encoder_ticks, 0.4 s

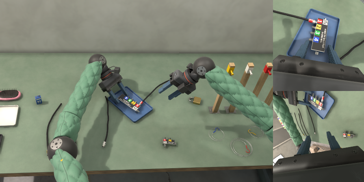R joints 88 19 -70 83 107 -76 58, 839 146 1042, -8 62 -78, 7 -78 -62, 50. L joints 77 35 -65 46 117 -109 76, 957 352 845, -38 -65 -66, -85 53 -3, 56. Torso joints 508. Camera -135 227 2099, 67 3 -74, 12 -99 7
3053,2268,1250,2994,3261,1180,2708,50,2921,2443,1313,2577,3378,807,2913,56,508

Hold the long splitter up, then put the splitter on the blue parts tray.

3053,2268,1250,2994,3261,1180,2708,50,2928,2443,1318,2575,3378,798,2919,56,508
